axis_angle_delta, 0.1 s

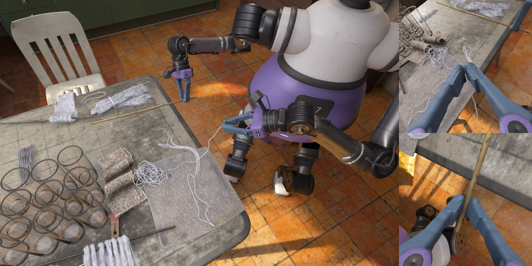R 118 -459 68, 44 24 -86, -51 -73 -46, 5. L 312 -253 192, -3 -87 -48, -100 3 -1, 0. Camera 757 -228 725, -59 -15 -80, -27 96 2

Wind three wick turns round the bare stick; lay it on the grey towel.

right position: 0.0 0.0 0.0; gripper: 0.0
left position: 0.0 0.0 0.0
